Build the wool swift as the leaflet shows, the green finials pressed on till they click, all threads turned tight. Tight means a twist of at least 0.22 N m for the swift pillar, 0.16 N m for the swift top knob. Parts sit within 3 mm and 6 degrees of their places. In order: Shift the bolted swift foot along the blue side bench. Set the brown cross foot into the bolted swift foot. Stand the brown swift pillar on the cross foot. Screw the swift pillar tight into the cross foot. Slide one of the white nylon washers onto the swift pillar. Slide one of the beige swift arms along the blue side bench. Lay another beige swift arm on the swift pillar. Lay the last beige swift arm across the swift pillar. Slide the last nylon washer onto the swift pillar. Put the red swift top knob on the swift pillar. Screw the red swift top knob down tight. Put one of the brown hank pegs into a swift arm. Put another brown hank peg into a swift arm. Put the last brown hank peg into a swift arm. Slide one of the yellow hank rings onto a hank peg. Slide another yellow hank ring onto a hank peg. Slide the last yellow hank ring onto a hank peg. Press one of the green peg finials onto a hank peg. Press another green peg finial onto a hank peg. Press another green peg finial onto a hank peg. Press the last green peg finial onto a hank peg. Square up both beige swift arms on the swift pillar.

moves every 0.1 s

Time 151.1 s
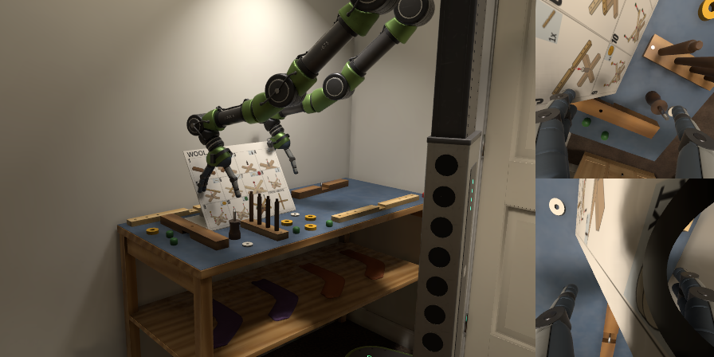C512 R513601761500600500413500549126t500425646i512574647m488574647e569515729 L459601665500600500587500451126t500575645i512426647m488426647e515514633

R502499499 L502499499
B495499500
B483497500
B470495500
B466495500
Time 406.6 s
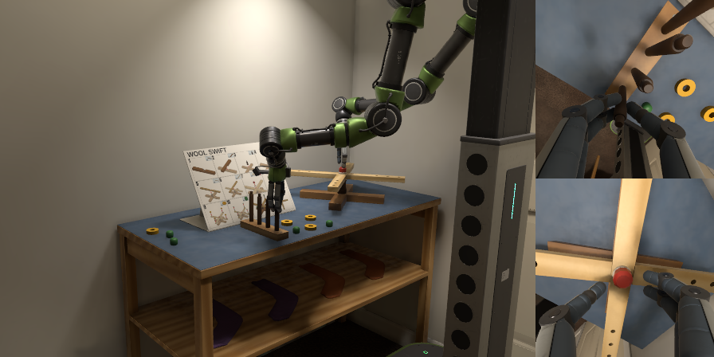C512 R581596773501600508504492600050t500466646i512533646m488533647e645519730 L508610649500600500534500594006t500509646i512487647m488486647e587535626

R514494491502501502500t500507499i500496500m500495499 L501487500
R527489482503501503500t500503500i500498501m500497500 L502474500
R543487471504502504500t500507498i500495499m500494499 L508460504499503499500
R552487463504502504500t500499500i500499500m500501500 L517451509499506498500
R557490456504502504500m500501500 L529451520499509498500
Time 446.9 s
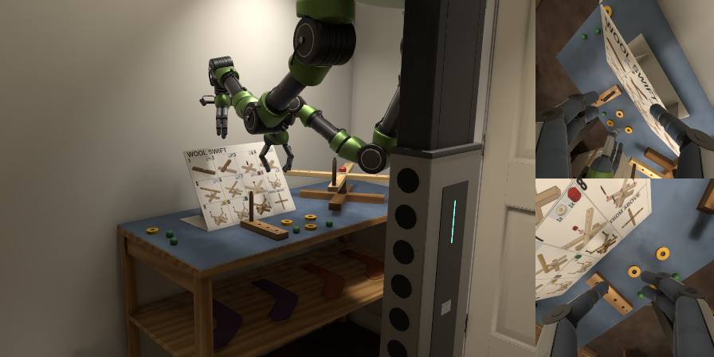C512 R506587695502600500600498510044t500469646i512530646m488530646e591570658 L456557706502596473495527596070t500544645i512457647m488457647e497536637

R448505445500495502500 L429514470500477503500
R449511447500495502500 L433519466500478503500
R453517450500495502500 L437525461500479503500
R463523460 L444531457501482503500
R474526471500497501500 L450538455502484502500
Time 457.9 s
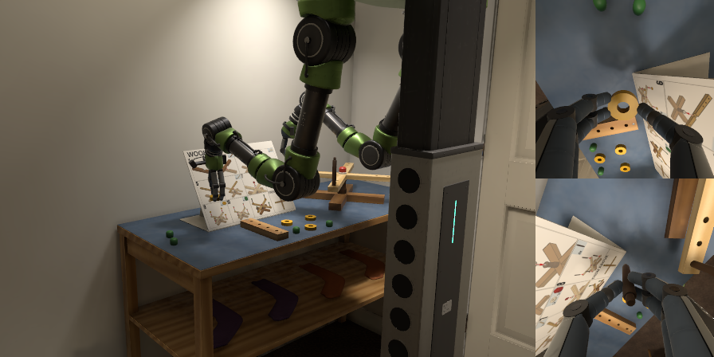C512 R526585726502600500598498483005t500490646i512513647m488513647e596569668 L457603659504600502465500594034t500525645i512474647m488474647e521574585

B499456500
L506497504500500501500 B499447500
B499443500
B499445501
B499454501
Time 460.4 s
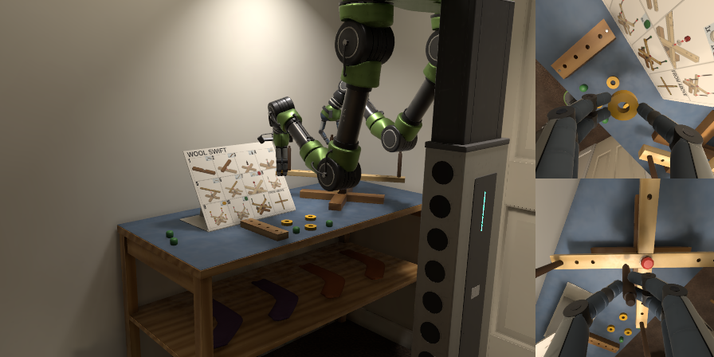C512 R568574777499600498598501479005t500490646i512513647m488513647e623560711 L513588693502600501499499600034t500525645i512474647m488474647e553574611

R535488564501503500500 L563469522500523500500
R536491563 L563469522501523500500
R537493563501502500500 L563469522501523500500
R537495563501503499500 L563470522500523500500
R536498563 L562471522500524500500
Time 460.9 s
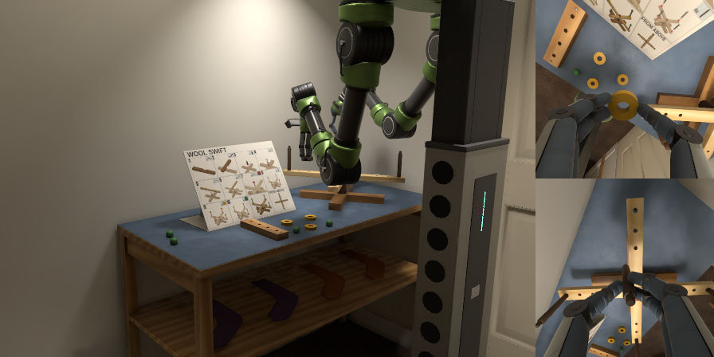C512 R582570802499600499597501476005t500490646i512513647m488513647e627550727 L537576701501600500530499595034t500525645i512474647m488474647e555572620

R535504561502503499500 L561474522500525500500
R533510557 L559479521500525500500
R527517545502503500500 L554486518500524500500
R520520532501502500500 L547494515500523500500
R511516517 L536502511501520500500
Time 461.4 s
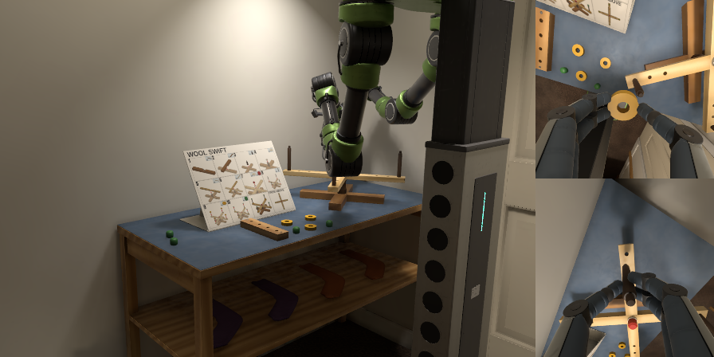C512 R595575826500600499596500472005t500490646i512513647m488513647e631538739 L562568711500600499562500579034t500525645i512474647m488474647e559568631

R505509507 L525508507501517500500
L514508503
L507505501500506500500
hold
L501500499
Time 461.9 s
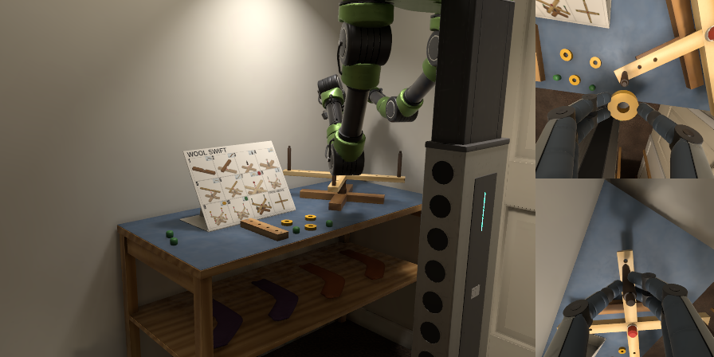C512 R597577828500600500596500471005t500490646i512513647m488513647e632537740 L569570713500600500573500569034t500525645i512474647m488474647e561568632

hold
hold
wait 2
Lt500491498i500510497
R500498498
R499497498 L499500498
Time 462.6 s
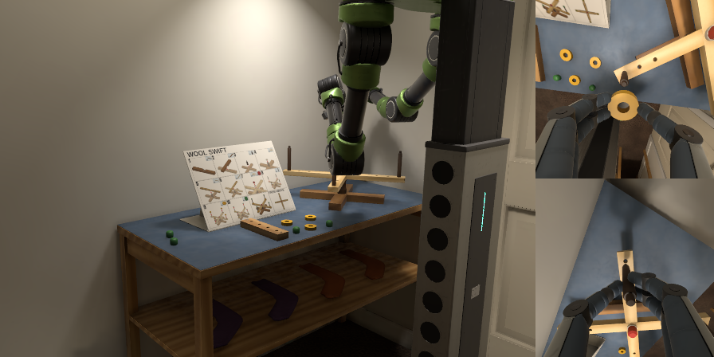C512 R597577828500600500596500471005t500490646i512513647m488513647e632537740 L569570713500600500573500568034t500526645i512474646m488474647e561568632

hold
hold
L500499498
hold
hold
R500504500500500498500
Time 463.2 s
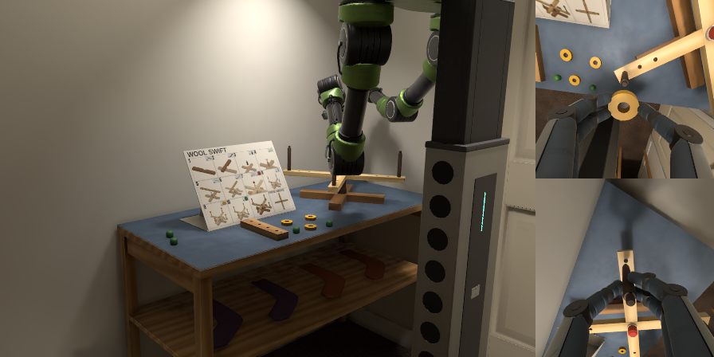C512 R596577828500600500596500471005t500490646i512513647m488513647e632537740 L568570712500600500573500568034t500526645i512474646m488475647e561568632

R500508502499500497500
R499511502499500497500
R499511502
R499509501500500498500
R500507499
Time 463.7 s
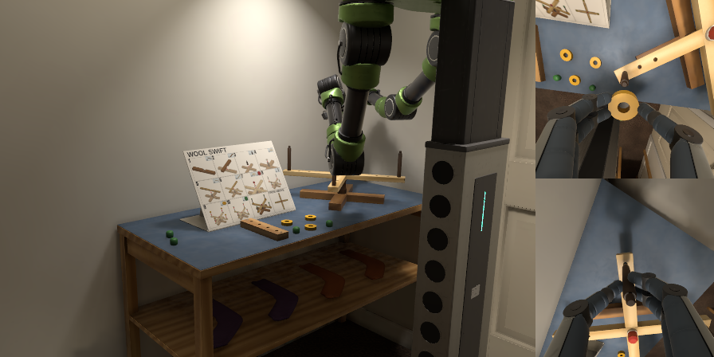C512 R596581829503600499596496471005t500490646i512513647m488513647e631535741 L568570712500600500573500568034t500526645i512474646m488475647e561568632

R500505498
R500504498
R500504498
R500505498
R500507498
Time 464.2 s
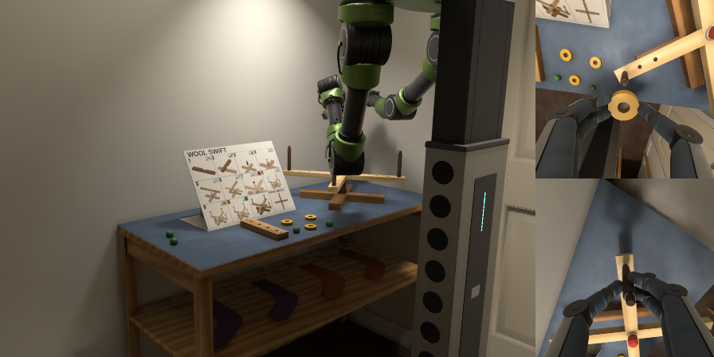C512 R596583829504600499596496471005t500490646i512513647m488513647e631535741 L568570712500600500573500568034t500526645i512474646m488475647e561568632

R500509498
R500511498
R500511498
R500508498
hold
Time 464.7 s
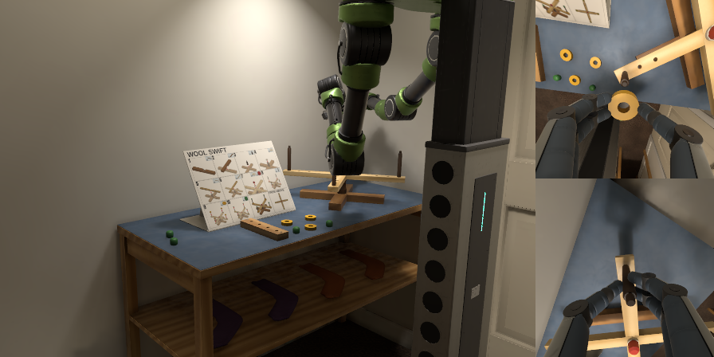C512 R596588829504600499596496471005t500490646i512513647m488513647e631535740 L568570712500600500573500568034t500526645i512474646m488475647e561568632

hold
hold
hold
R500498499500499500500t500501500i500499500m500496499
Rt500499500i500499500m500499500
Rt500499500i500501500m500502500
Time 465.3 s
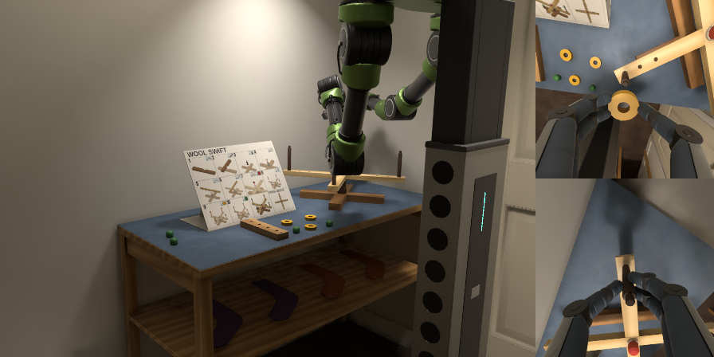C512 R596588829504600499596496472007t500489646i512513647m488513647e631535741 L568570712500600500573500568034t500526645i512474646m488475647e561568632

R500496498500501500500t500498500i500503500m500503500
R500483498t500497500i500504500m500504500
R499467498t500490499i500508499m500508499
R499456498t500483499i500515499m500515499
R499454498t500478500i500521500m500521500 Li500508498
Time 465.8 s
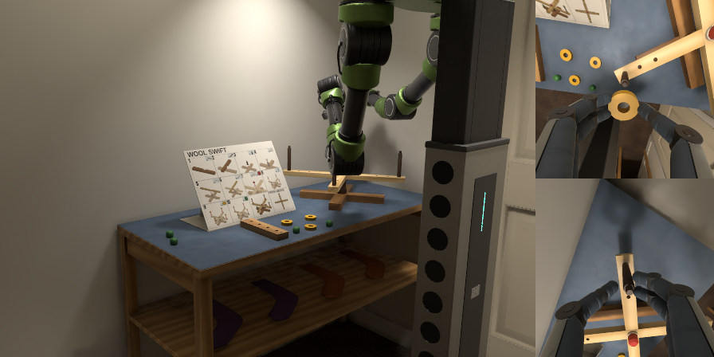C512 R596581829504600499596496471025t500480646i512521647m488521646e631534741 L568570712500600500573500568034t500526645i512474646m488475647e561568632

R499466498t500476500i500523500m500523500
Ri500515500m500515500
hold
hold
Rt500499500
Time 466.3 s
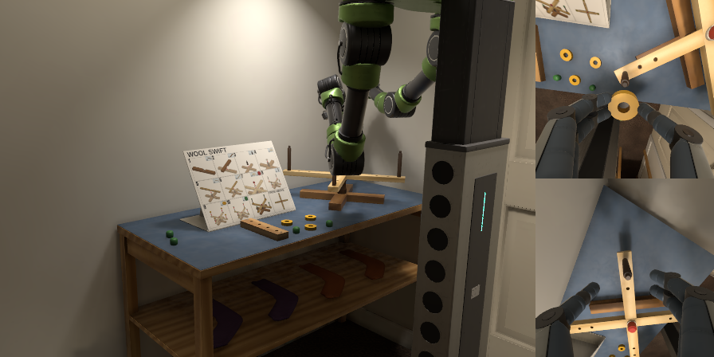C512 R596573829504600498596496471069t500456646i512542647m488542647e630532742 L568570712500600500573500568034t500526645i512474646m488475647e561568632

hold
hold
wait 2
L496503502
L492506506
L489509509
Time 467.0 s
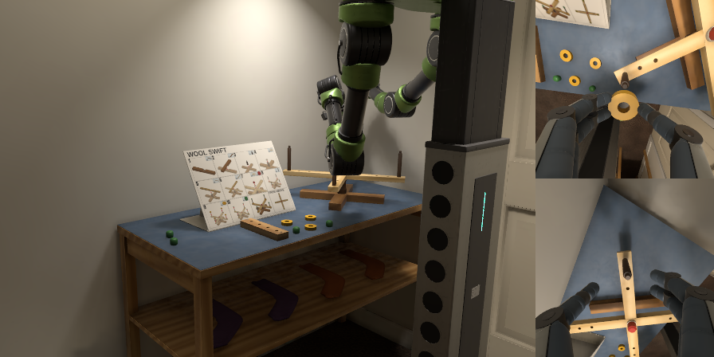C512 R596573829504600498596496471070t500456646i512543647m488542647e630532742 L568571713500600500573500568034t500526645i512474646m488475647e561567632

L489510509
L491511506
L495512503
L498513501
L500515499
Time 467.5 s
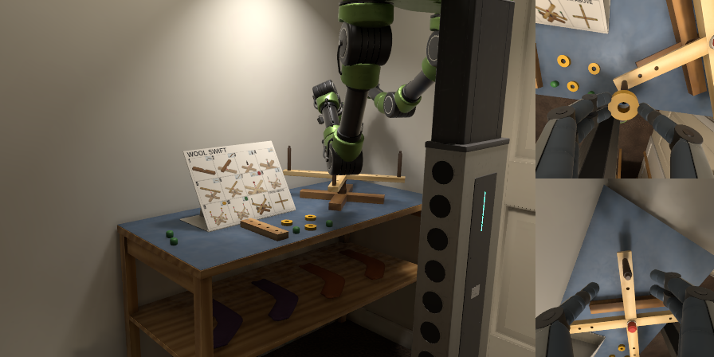C512 R596573830504600498596496471070t500456646i512543647m488542647e630532742 L565576716500600500573500568034t500526645i512474646m488475647e560567632

L500516498
L500519498
L500526499
L500534499
L500540499
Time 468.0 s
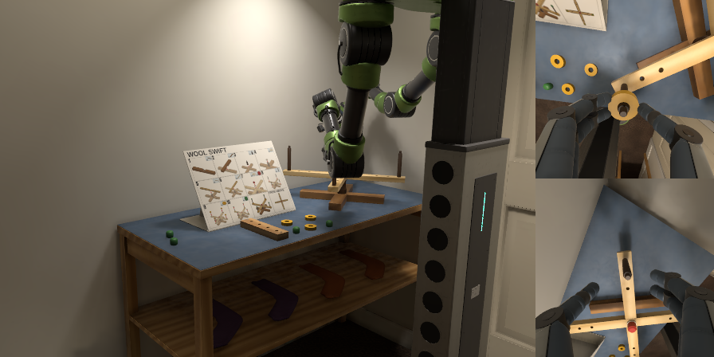C512 R596573829504600498596496471070t500456646i512543647m488542647e630532742 L565585716500600499573501568034t500526645i512474646m488475647e560569628

L500544498
L500542498
L500538498
L500526498
hold
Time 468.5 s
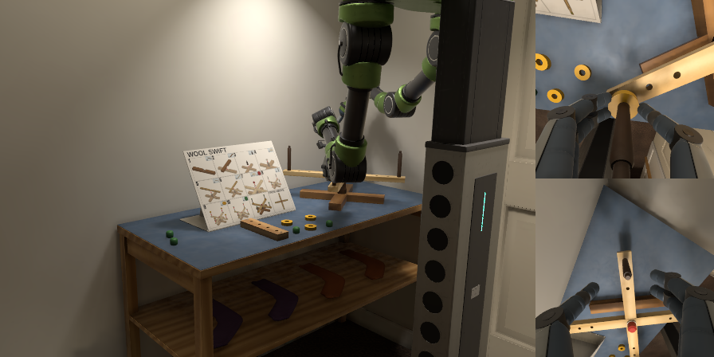C512 R596573829504600498596496471070t500456646i512543647m488542647e630532742 L565600716500600499573501568034t500526645i512474646m488475647e561571623

hold
hold
hold
hold
R495500482500497500500 Lt500495499i500504499m500504499
R490502464500493499500 Lt500499500i500501500m500501500
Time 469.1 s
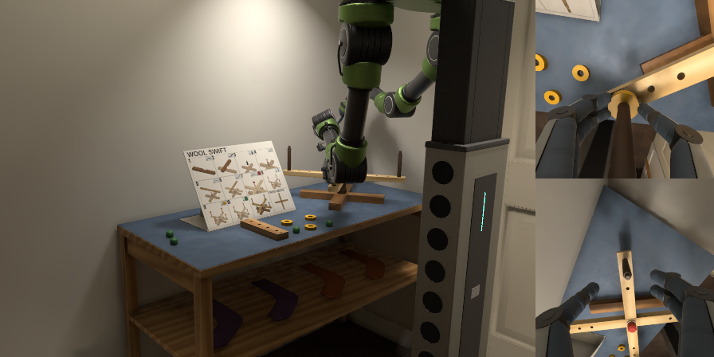C512 R596573829504600498596496471070t500456646i512543647m488542647e630533742 L565601716500600500573500568034t500526645i512474646m488475647e561572622

R482506447499489499500 Lt500502500i500499500m500498500
R477509437499487499500 L500496498t500503500i500497500m500497500
R472512433499486500500 L500482499t500504500i500496500m500496500
R470515432499485500500 L500465499t500508500i500492500m500492500
R468517433499485501500 L500450500t500515500i500485500m500485500
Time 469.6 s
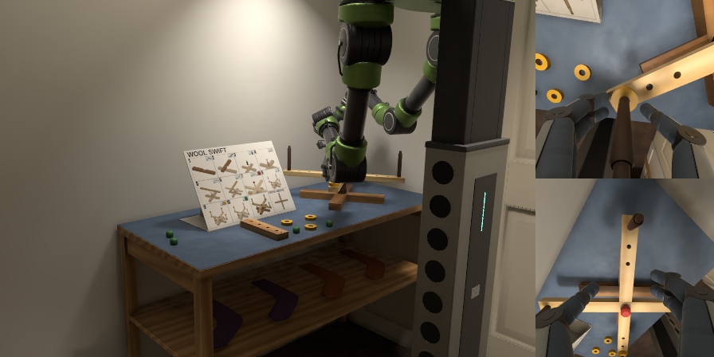C512 R588576809505600499599495486070t500456646i512543647m488542647e627549728 L565599716500600500573500568042t500530646i512471647m488471647e561571623

R468518434499485501500 L500441499i500488500
R467518435498485501500 L501436499500500499500i500492500
R466518435499485500500 L502433497500501498500
R465519435499485500500 L506430493501502494500
R465519435499485500500 L510429487501504490500i500499500
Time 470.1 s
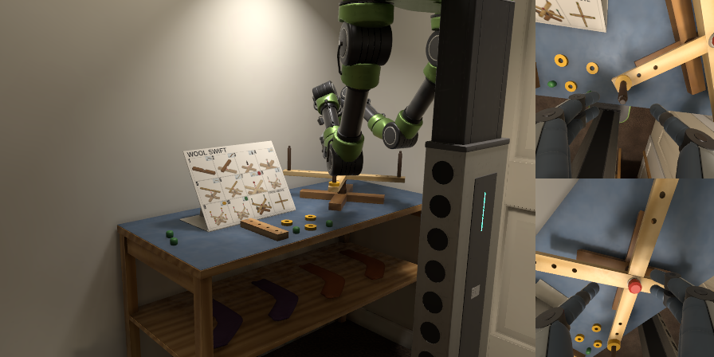C512 R574583785504600499600496506070t500456646i512543647m488542647e624560712 L565576716501600500573499568069t500544646i512458647m488457647e560567633

R465519435499485501500 L514434474501503486500
R465519435499485501500 L516441460500502484500
R466519435499486501500 L514454445499500482500
R466519435499486501500 L512467434497499481500
R466520435499486501500 L507483426496499481500
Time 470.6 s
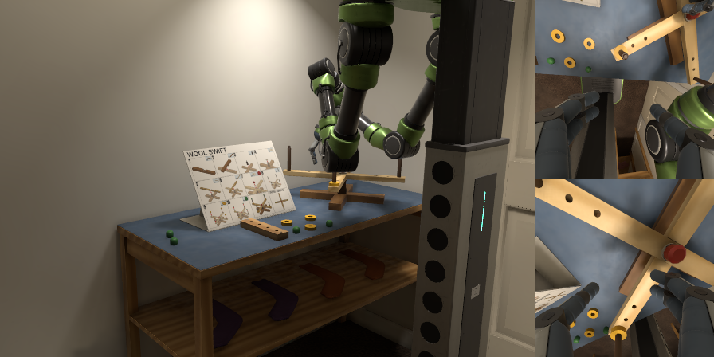C512 R559592758504600499596497527070t500456646i512543647m488542647e623566699 L571552701523597501573483566070t500544646i512457647m488457647e556566634

R466520435499485501500 L504497423496500482500
R466520435499485501500 L500510422498502484500
R466520436500485501500 L498520424500504487500
R466520436500485501500 L496531428501505490500
R467520436500485501500 L495540434501505493500
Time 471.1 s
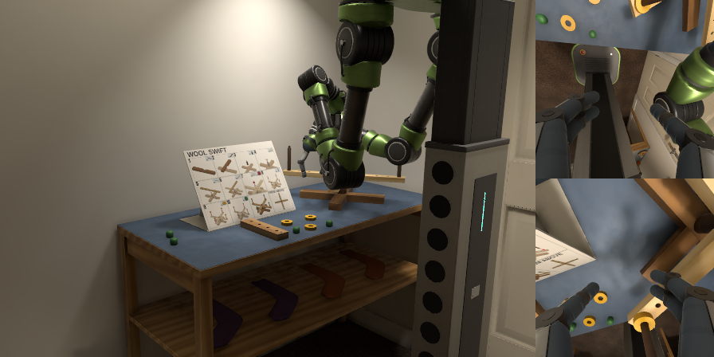C512 R545600733503600499589497546070t500456646i512543647m488542647e621569688 L571555672541591498570470565070t500544646i512457647m488457647e557574610

R467520436499485502500 L495551442501504497500
R468521436499485502500 L496558451501503501500
R468522436499485502500 L499565460501501508500
R468523437500485501500 L502569467500500515500
R468525437500485501500 L507572474500499520500
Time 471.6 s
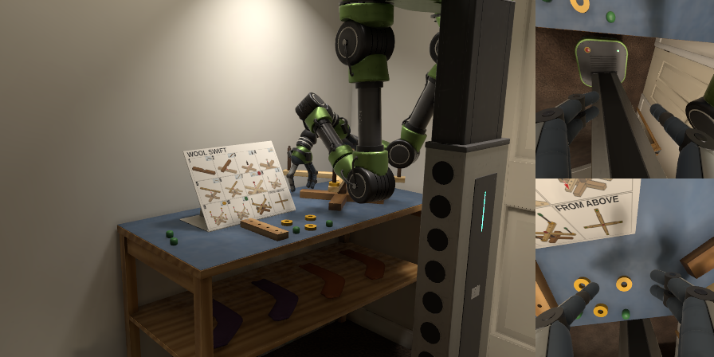C512 R532608709502600499578499563070t500456646i512543647m488542647e619570680 L569577654539592498572471562070t500544646i512457647m488457647e572575580

R469528439500484502500 L511573478499499523500
R471533442500484502500 L513574482500498524500
R474537447500484502500 L514572484500498524500
R480538458500486501500 L513564487501498521500
R486535470500488501500 L511552490502499518500
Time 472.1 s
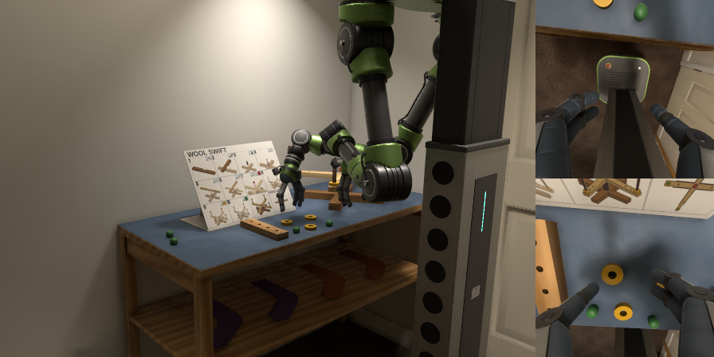C512 R520621687501600500563499578070t500456646i512543647m488542647e613569676 L573606647510599498576494564070t500544646i512457647m488457647e573567554

R493524483 L507533494
R498514492 L504517497
hold
L502502500500500501500
hold
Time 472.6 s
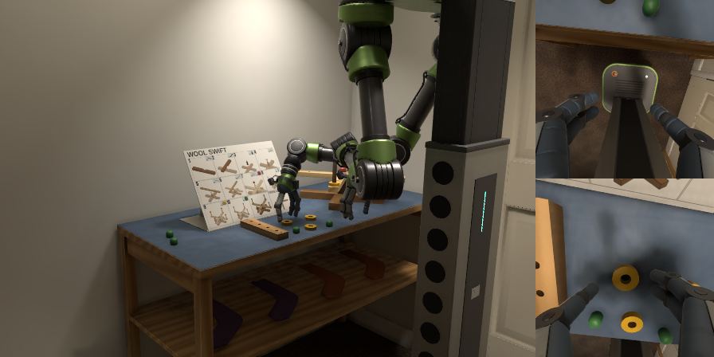C512 R518628683501600500557499582070t500456646i512543647m488542647e611568675 L574614645500600500576500565070t500544646i512457647m488457647e568565549

L502500500
hold
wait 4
R502499501 L502500501
L503500501
hold
